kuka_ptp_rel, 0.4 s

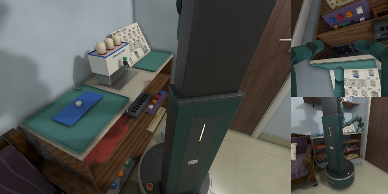R joints 50 2 117 5 -81 -127, 397 -230 853, 54 27 -80, -7 96 27, 60, tips 0 -38 152, 33 19 153, -33 19 153. Torso joints 667. Base. Camera -527 270 1362, 79 -11 -61, -15 -99 -2

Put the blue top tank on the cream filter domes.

GRIP(60.0)
SET_torso({t1 -37.1})
